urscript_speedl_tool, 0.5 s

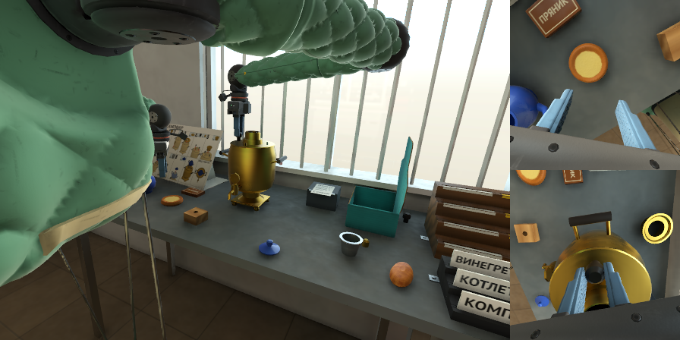R -60 148 1013, 0 100 0, 36 0 93, 24. L -344 296 941, 1 100 -1, 24 -1 -97, 59. Base. Camera 437, 1 28 96, 100 -3 0

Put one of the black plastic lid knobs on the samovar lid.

speedl(in_tool([0.002, 0.000, 0.000, 0.00, 0.00, -0.76]), a=5) # right
rq_move(173) # right
speedl(in_tool([0.000, 0.000, 0.000, 0.00, 0.00, 0.00]), a=5) # left
rq_move(117) # left
set_base([0.000, 0.000, 0.000])
